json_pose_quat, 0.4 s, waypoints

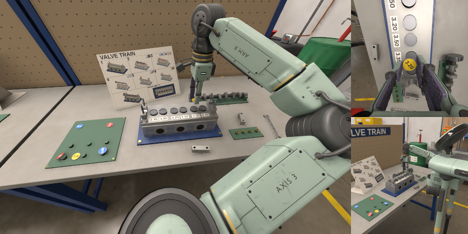R 627 -143 178, 0 1 -100, 100 -5 0, 29. Base. Head -7 45. Camera 237 -10 462, 70 -9 -70, -12 -99 0
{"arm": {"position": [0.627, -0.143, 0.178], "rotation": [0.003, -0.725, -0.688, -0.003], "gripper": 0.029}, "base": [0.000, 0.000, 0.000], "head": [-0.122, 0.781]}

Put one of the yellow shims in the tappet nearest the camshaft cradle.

{"arm": {"position": [0.633, -0.185, 0.144], "rotation": [0.000, -0.706, -0.708, 0.000], "gripper": 0.026}, "head": [-0.121, 0.781]}
